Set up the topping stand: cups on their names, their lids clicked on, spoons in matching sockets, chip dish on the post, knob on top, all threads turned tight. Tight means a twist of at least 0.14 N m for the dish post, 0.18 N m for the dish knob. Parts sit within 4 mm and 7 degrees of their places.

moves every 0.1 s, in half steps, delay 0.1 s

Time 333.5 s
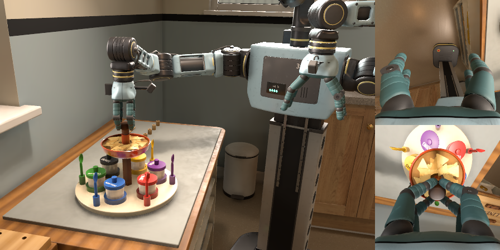C520 R455586485499600500505500400002t520493629i519510630m481511629r481488630e476555555 L579560449500600500415500552112t519566631i519434631m481434631r481566631e655506458

hold
hold
R500502504t499507496i500484492m500484492r500517491
R500498504500498498500t499499499i500494497m500494497r500507496
R500496504t499490502i500506501m500506501r500495501
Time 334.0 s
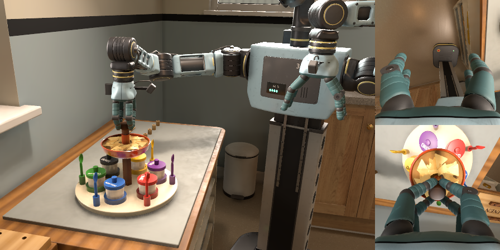C520 R455586485499600500501500400002t520493629i519510630m481511629r481488630e476555555 L579560449500600500415500552112t519566631i519434631m481434631r481566631e655506458

R500496504500490500500t499487502i500510501m500510501r500491501
R500496504500456500500t499487503i500511502m500511502r500491502
R502496502500414500500t499491501i500510501m500510501r500492501
R502498500500382500500t499498501m500503501r500497501
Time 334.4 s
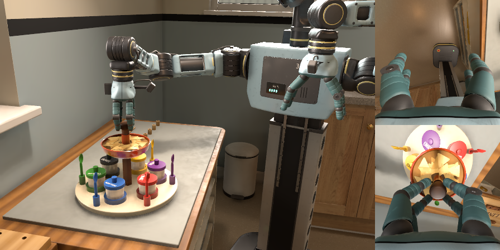C520 R455586485500600500514500401024t519480631i519519631m481519631r481481631e476555555 L579560449500600500415500552112t519566631i519434631m481434631r481566631e655506458

R504498500500368500500t499501500i500501500
R504498500500364500500t500502500i500498500r500501500
R504498502500362500500m500499500
R502498502500362500500
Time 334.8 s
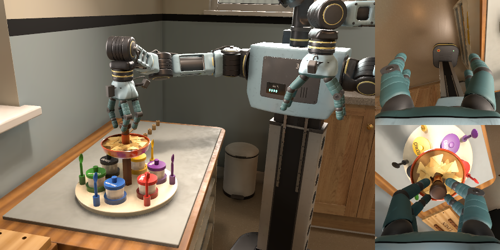C520 R455586485500600500576500436027t518479631i519522631m481521631r481479632e476554555 L579560449500600500415500552112t519566631i519434631m481434631r481566631e655506458

R502498502500360500500
R502498500500360500500
R502498500500360500500
R502498500500362500500
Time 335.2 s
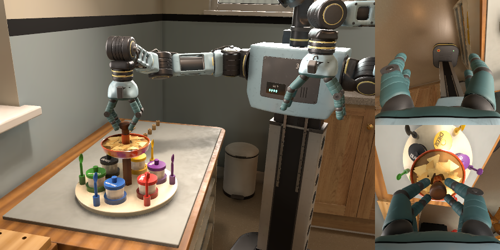C520 R455586485500600500600500509026t519479631i519521631m481521631r481479632e476553555 L579560449500600500415500552112t519566631i519434631m481434631r481566631e655506458

R502498502500362500500
R504498502500362500500
R504498502500360500500
R504498502498360500500
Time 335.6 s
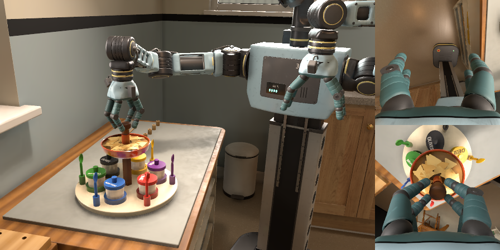C520 R455586485500600500565500576026t519479631i519521631m481521631r481479632e476553555 L579560449500600500415500552112t519566631i519434631m481434631r481566631e655506458

R502498500498360500500
R502500500500360500500
R502500502500362500500
R502500502500362500500
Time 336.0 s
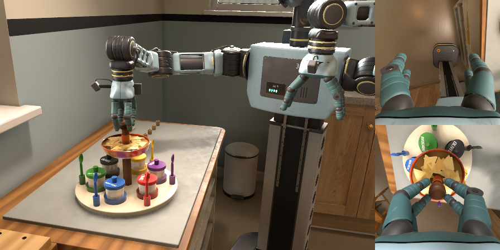C520 R455586485500600500492500600025t519479631i519521631m481521631r481479632e476552556 L579560449500600500415500552112t519566631i519434631m481434631r481566631e655506458

R502498502500362500500
R502498500500360500500
R502498500498360500500
R502498500498360500500
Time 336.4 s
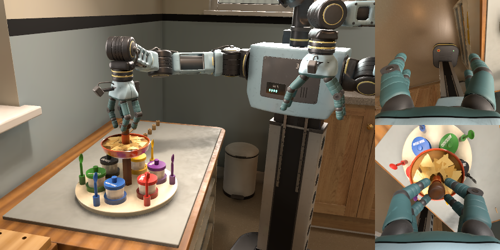C520 R455586485500600501424500565025t519479631i519521631m481521631r481479632e476552556 L579560449500600500415500552112t519566631i519434631m481434631r481566631e655506458

R502498502500360500500
R504498502500360500500
R504498502500362500500
R504498500500362500500
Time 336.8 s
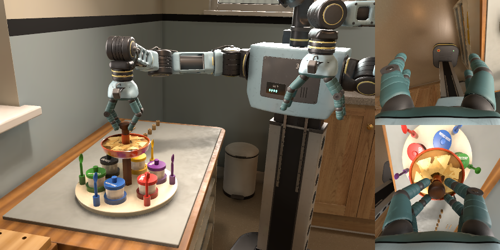C520 R455586485500600500400500492025t519479631i519521631m481521631r481479632e476551556 L579560449500600500415500552112t519566631i519434631m481434631r481566631e655506458

R502498500500362500500
R502498500500360500500
R502498502500368500500
R502498502500404500500
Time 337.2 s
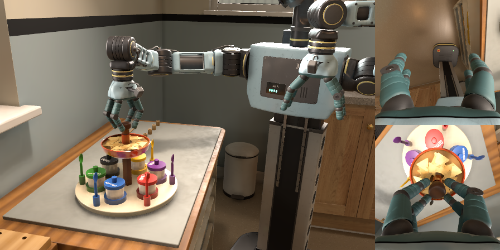C520 R455586485500600500434500424025t519479631i519521631m481521631r481479632e476551556 L579560449500600500415500552112t519566631i519434631m481434631r481566631e655506458

R502498502500446500500
hold
hold
hold
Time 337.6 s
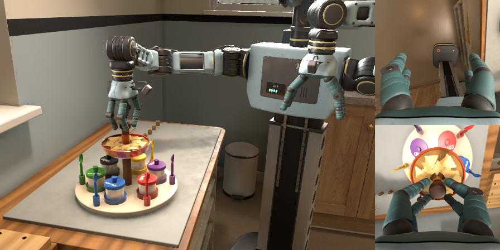C520 R455586485500600500462500407025t519479631i519521631m481521631r481479632e476551556 L579560449500600500415500552112t519566631i519434631m481434631r481566631e655506458

hold
R504500500500498500500t500506500i500494500m500495500r500506500
hold
Rt500506500m500495500r500506500
R502498502500498500500t500506500i500494500m500495500r500506500
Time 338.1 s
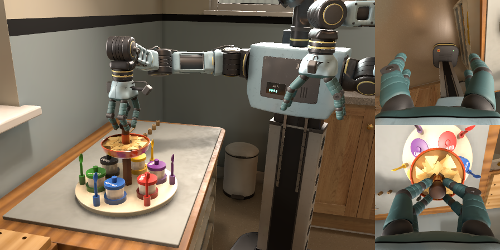C520 R455586485500600500463500407017t519484631i519517631m481518631r481484632e476551556 L579560449500600500415500552112t519566631i519434631m481434631r481566631e655506458

R502498502t500501500i500499500m500495500r500506500
Rm500495500r500506500
Rm500494500r500501499
R502498502500508500500t500508497i500490496m500493497r500508496
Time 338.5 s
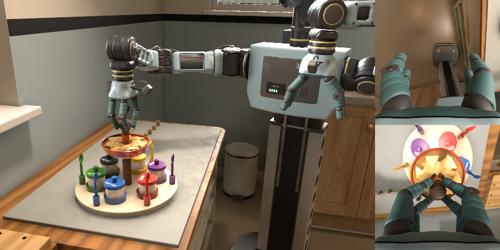C520 R455586485500600500464500407015t519485632i519516632m481514632r481488632e476551556 L579560449500600500415500552112t519566631i519434631m481434631r481566631e655506458

R502498502500544500500t500512495i500483493m500488494r500513493
R502498502500586500500t500514494i500481492m500486492r500517492
R502498500500618500500t500512495m500488494r500514494
R502498500500632502500i500482492m500487493r500515493
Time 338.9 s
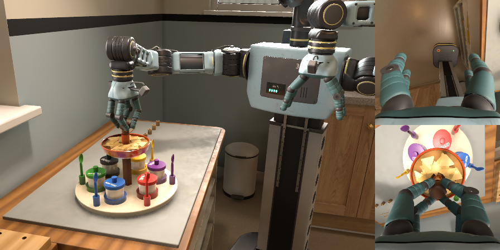C520 R455586485500600500439500420008t520489630i519513631m481510630r481491630e476551556 L579560449500600500415500552112t519566631i519434631m481434631r481566631e655506458

R502498500500636502500t499512495i500480491m500485493r500517492
R502498502500638502500t499513494i500479489m500483491r500519490e500498500
R502498502500640500500t499514494i500478489m500483491r500520490
R502498502500640500500m500483491
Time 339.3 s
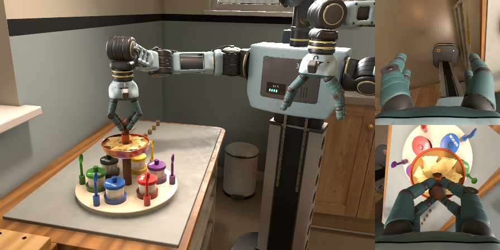C520 R455586485500600500401500484007t520490630i519512631m481508629r481491630e476552556 L579560449500600500415500552112t519566631i519434631m481434631r481566631e655506458

R502498500500640500500
R500498500500640502500
R500498500500640502500
R500498502500640502500
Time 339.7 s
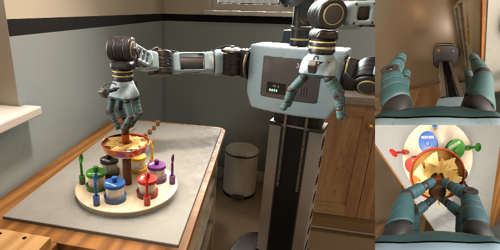C520 R455586485500600500419500559006t520490630i519512631m481508629r481492630e476552556 L579560449500600500415500552112t519566631i519434631m481434631r481566631e655506458

R500498502500640500500
R500498502500640500500
R500498502500640500500
R500498502500640502500
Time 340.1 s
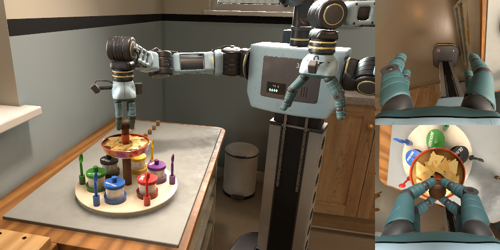C520 R455586485500600500484500599006t520491630i519512631m481509629r481492630e476552556 L579560449500600500415500552112t519566631i519434631m481434631r481566631e655506458

R500498502500640502500
R500498502500640500500
R500498504500640500500
R500498504500640500500
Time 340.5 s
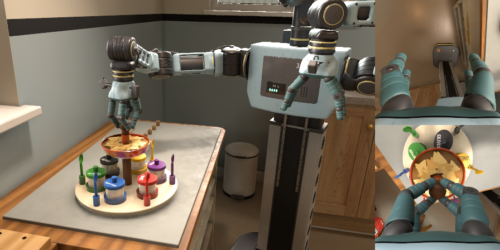C520 R455586485500600500559500581006t520491630i519512631m481509629r481492630e476553556 L579560449500600500415500552112t519566631i519434631m481434631r481566631e655506458

R500498504500640500500
R500498504500640500500e500500496
R500498504500640500500
R500498504500640500500
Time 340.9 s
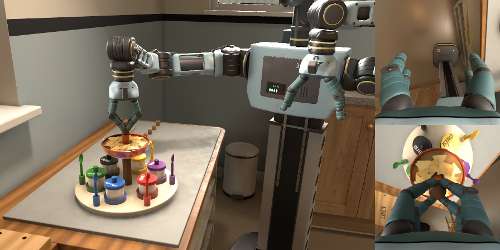C520 R455586485500600500599500516006t520491630i519512631m481509629r481492630e476554555 L579561449500600500415500552112t519566631i519434631m481434631r481566631e655506458

R500498504500640500500
R502498504500640500500
R502498504500640500500
R502498504500640500500
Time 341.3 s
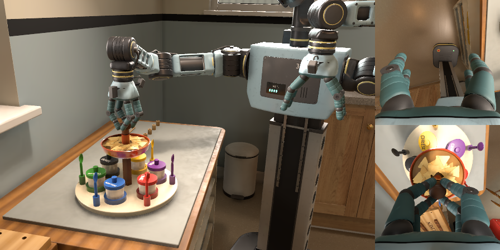C520 R455586485500600500581500441006t520491630i519512631m481509629r481492630e476554555 L579560449500600500415500552112t519566631i519434631m481434631r481566631e655506458

R502498504500640500500
R502498502500634500500
R502498502500596500500
R502498502500554500500
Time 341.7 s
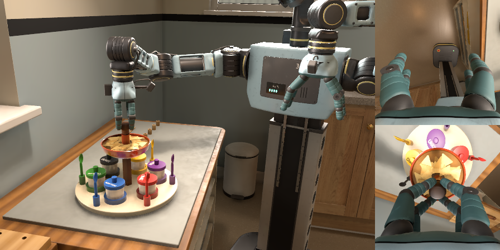C520 R455586485500600500518500402006t520491630i519512631m481509629r481492630e476555555 L579560449500600500415500552112t519566631i519434631m481434631r481566631e655506458

hold
Rt498508497i500484493m500489495r500513494
hold
hold
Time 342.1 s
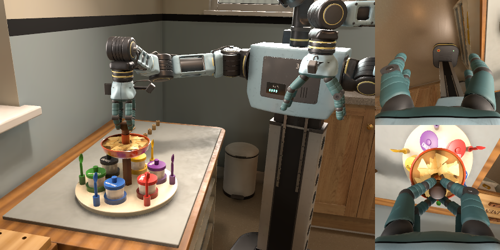C520 R455586485500600500503500400007t520490630i519513631m481509630r481492630e476555554 L579560449500600500415500552112t519566631i519434631m481434631r481566631e655506458

Rt499506497i500486494m500491496r500511495
R502500502500498500500t499500499i500494497m500499499r500502498
Rt499492501i500504500m500508501r500492501
R502500502500490500500t499490501i500507500m500511501r500488501
R502498502500454500500t499489501i500508500m500512502r500487501
R502498502500414500500i500507500m500510501r500490500
R502498502500382500500t499498500i500503500m500504500r500496500
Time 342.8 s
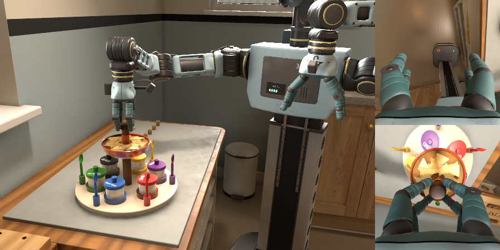C520 R455586485500600500510500401021t519481631i519518631m481518631r481482631e476555554 L579560449500600500415500552112t519566631i519434631m481434631r481566631e655506458

R504498500500368500500m500501500r500499500
R504498500500364500500t500501500i500499500m500499500r500501500
R504498502500362500500
R502498502500362500500m500499500r500501500
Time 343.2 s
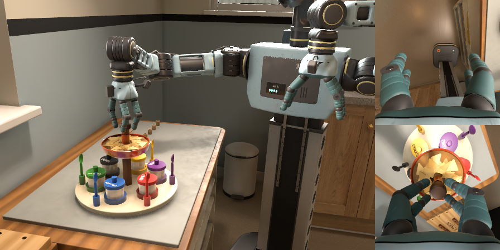C520 R455586485500600500571500430027t518479631i519521631m481522631r481478631e476555555 L579560449500600500415500552112t519566631i519434631m481434631r481566631e655506458

R502498502500362500500r500501500
R502498500500362500500
R502498500500362500500
R502500502500360500500
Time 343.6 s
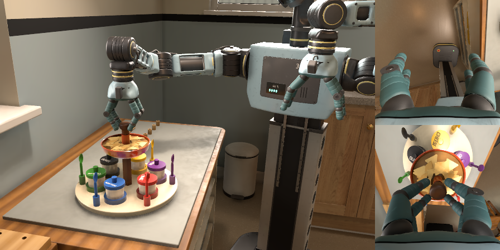C520 R455586485500600500600500500026t519479631i519521631m481521631r481479631e476554555 L579560449500600500415500552112t519566631i519434631m481434631r481566631e655506458

R502498502500360500500
R502498502500360500500
R502498502500362500500
R504498500500362500500
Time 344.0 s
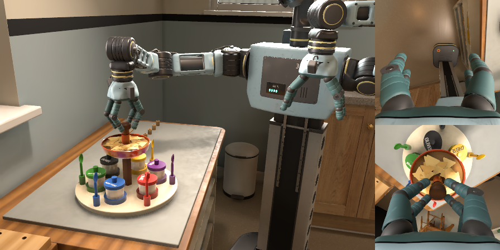C520 R455586485500600500571500571026t519479631i519521631m481521631r481479631e476553555 L579560449500600500415500552112t519566631i519434631m481434631r481566631e655506458

R504498500500362500500
R504498500498362500500
R502498502498362500500
R502498502500360500500
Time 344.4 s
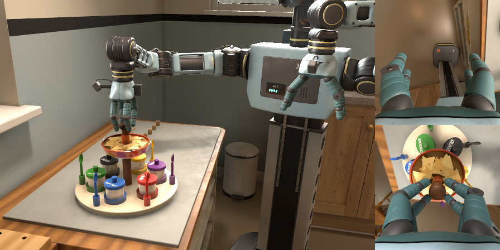C520 R455586485500600500501500600026t519479631i519521631m481521631r481479631e476553555 L579560449500600500415500552112t519566631i519434631m481434631r481566631e655506458

R502498502500360500500
R502500500500360500500
R502500500500362500500
R502498502500362500500
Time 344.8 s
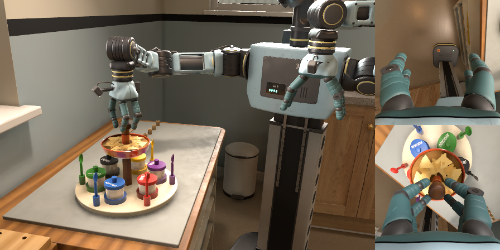C520 R455586485500600500430500572026t519479631i519521631m481521631r481479631e476552556 L579560449500600500415500552112t519566631i519434631m481434631r481566631e655506458

R502498502500362500500
R502498502500362500500
R504498500500362500500
R504498500500360500500
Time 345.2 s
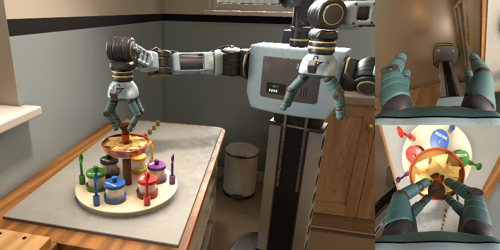C520 R455586485500600500400500502026t519479631i519521631m481521631r481479631e476552556 L579560449500600500415500552112t519566631i519434631m481434631r481566631e655506458

R504498500500360500500
R502498502500360500500
R502498502500368500500
R502498502500406500500
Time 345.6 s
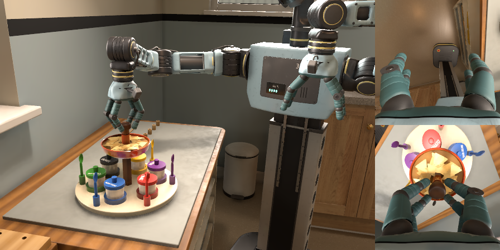C520 R455586485500600500428500431026t519479631i519521631m481521631r481479631e476551556 L579560449500600500415500552112t519566631i519434631m481434631r481566631e655506458

R502498500500446500500
hold
hold
hold
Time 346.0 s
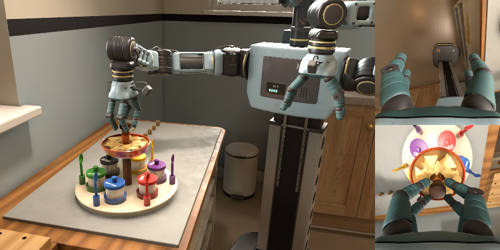C520 R455586485500600500462500407026t519479631i519521631m481521631r481479631e476551556 L579560449500600500415500552112t519566631i519434631m481434631r481566631e655506458

hold
Rt500504500i500495500m500495500r500505500
R504500502500498500500
Rt500504500
Rt500504500i500495500m500495500r500505500
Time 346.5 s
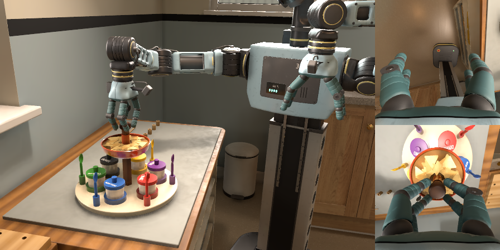C520 R455586485500600500463500407020t519482631i519518631m481518631r481482631e476551556 L579560449500600500415500552112t519566631i519434631m481434631r481566631e655506458

R502498502t500504500i500495500m500495500r500505500
Rt500504500i500498500
Rt500499500i500501500m500495500r500505500
R502498502500506500500t500503499i500494498m500496498r500504498
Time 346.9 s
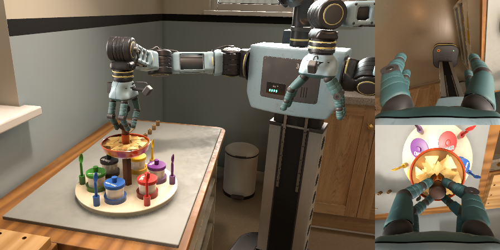C520 R455586485500600500464500407014t519485631i519515632m481514631r481486631e476551556 L579560449500600500415500552112t519566631i519434631m481434631r481566631e655506458

R502498502500544500500t500508497i500485494m500488495r500512495
R502500500500586500500t500511496i500481492m500485493r500515493e500496498
R502498502500618500500i500483493
R502498502500632500500t499510496i500484493
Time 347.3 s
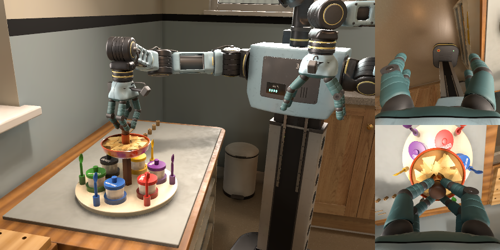C520 R455586485500600500446500416010t519487630i519513631m481510630r481489630e476551556 L579560449500600500415500552112t519566631i519434631m481434631r481566631e655506458

R502498502500638500500t499511495i500482491m500487493r500516492
R502498502500640500500t499512494i500480490m500485492r500518490
R502498502500640502500t499513494i500479490m500484492r500519490
R502498500500640502500
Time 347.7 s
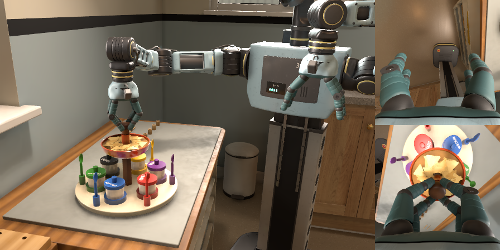C520 R455586485500600500403500475008t519488630i519512630m481509629r481490630e476551556 L579560449500600500415500552112t519566631i519434631m481434631r481566631e655506458

R502498500500640502500
R502498500500640500500
R502498500500640500500
R500498500500640500500
